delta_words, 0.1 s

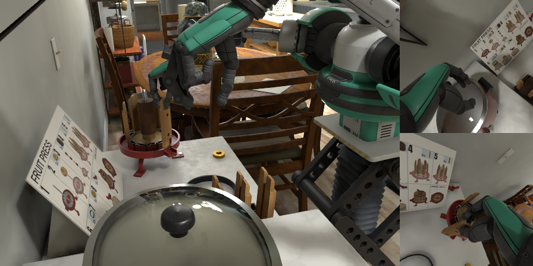R -117 325 926, -3 100 2, -86 -4 51, 5, tips 15 35 125, 25 53 126, 6 55 125, -10 42 56, -22 42 51. L 1 163 482, 0 100 1, 100 0 -4, 33, tips 15 -23 124, 23 -71 126, 6 -71 125, -10 -40 66, -22 -39 59. Base. Camera 591, -1 42 91, 100 3 0

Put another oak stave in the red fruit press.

R left 19 away 58 cw 10 tipright 1 close 5t503522492i496489496m500491495r500500500l500500500 L right 0 tipaway 0 open 1t500500500r500500500l500500500 B500500500
